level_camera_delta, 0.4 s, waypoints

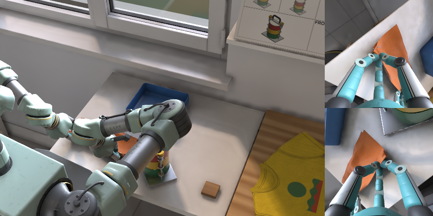R -216 1167 975, 22 88 41, -39 47 -79, 2, tips 0 -5 148, 9 7 148, -8 7 149. L -378 1170 1064, 22 88 42, 40 -47 79, 0, tips 0 9 149, 4 -4 149, -6 -4 148. Base. Camera 1205, -3 70 71, 100 4 0

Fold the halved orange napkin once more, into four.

R493508482500499500518t500521487i476485482m526482481 L489507483498498501524t500477487i475517480m526516480 B500500500
